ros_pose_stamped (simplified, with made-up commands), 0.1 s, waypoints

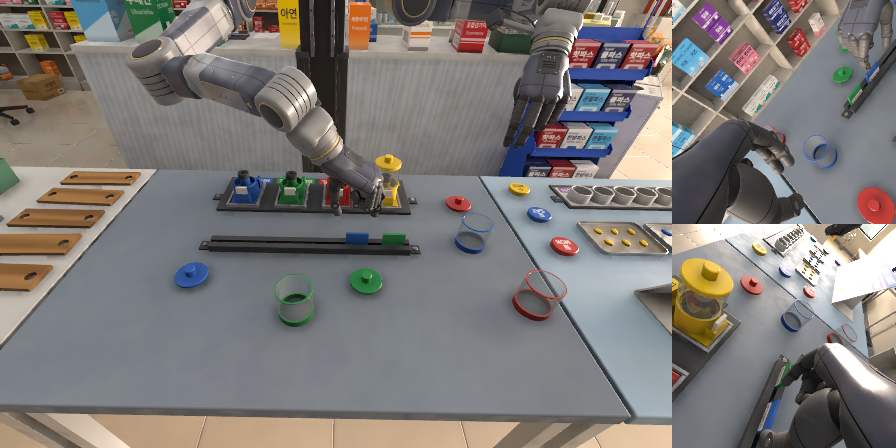R 512 82 87, -1 0 -100, 1 100 0, 35, tips 16 12 124, 15 81 126, 7 44 74, -10 40 66, -21 39 60. L 425 374 203, 0 0 -100, -93 36 0, 29, tips 15 -25 125, 23 -69 126, 6 -69 125, -10 -40 66, -21 -39 60. Base. Camera 982 36 445, -77 1 -64, 0 100 2
right_pose: {position: {x: 0.5117, y: 0.0821, z: 0.0867}, orientation: {x: -0.007, y: -1.000, z: 0.001, w: 0.004}}
right_gripper: {position: 0.0351}
right_thumb: {thumb_x: 0.0156, thumb_y: 0.0121, thumb_z: 0.1243}
right_index: {index_x: 0.0152, index_y: 0.0808, index_z: 0.1256}
right_middle: {middle_x: 0.0065, middle_y: 0.0435, middle_z: 0.0743}
right_ring: {ring_x: -0.0096, ring_y: 0.0398, ring_z: 0.0659}
right_little: {little_x: -0.0210, little_y: 0.0387, little_z: 0.0598}
left_pose: {position: {x: 0.4251, y: 0.3737, z: 0.2025}, orientation: {x: 0.567, y: -0.824, z: 0.001, w: 0.002}}
left_gripper: {position: 0.0293}
left_thumb: {thumb_x: 0.0153, thumb_y: -0.0248, thumb_z: 0.1248}
left_index: {index_x: 0.0235, index_y: -0.0693, index_z: 0.1257}
left_middle: {middle_x: 0.0062, middle_y: -0.0688, middle_z: 0.1252}
left_ring: {ring_x: -0.0101, ring_y: -0.0400, ring_z: 0.0661}
left_little: {little_x: -0.0213, little_y: -0.0386, little_z: 0.0597}
base: {forward: 0.0000, left: 0.0000, turn_left: 0.000}

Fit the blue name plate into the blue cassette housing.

right_pose: {position: {x: 0.5220, y: 0.0836, z: 0.0771}, orientation: {x: -0.010, y: -1.000, z: 0.002, w: 0.002}}
right_gripper: {position: 0.0353}
right_thumb: {thumb_x: 0.0157, thumb_y: 0.0119, thumb_z: 0.1243}
right_index: {index_x: 0.0153, index_y: 0.0802, index_z: 0.1257}
right_middle: {middle_x: 0.0065, middle_y: 0.0435, middle_z: 0.0744}
right_ring: {ring_x: -0.0096, ring_y: 0.0408, ring_z: 0.0648}
right_little: {little_x: -0.0208, little_y: 0.0386, little_z: 0.0599}
left_pose: {position: {x: 0.4249, y: 0.3737, z: 0.2023}, orientation: {x: 0.567, y: -0.824, z: 0.001, w: 0.002}}
left_gripper: {position: 0.0284}
left_thumb: {thumb_x: 0.0155, thumb_y: -0.0246, thumb_z: 0.1246}
left_index: {index_x: 0.0235, index_y: -0.0694, index_z: 0.1257}
left_middle: {middle_x: 0.0062, middle_y: -0.0684, middle_z: 0.1252}
left_ring: {ring_x: -0.0102, ring_y: -0.0401, ring_z: 0.0655}
left_little: {little_x: -0.0209, little_y: -0.0387, little_z: 0.0594}
base: {forward: -0.0002, left: 0.0001, turn_left: 0.000}
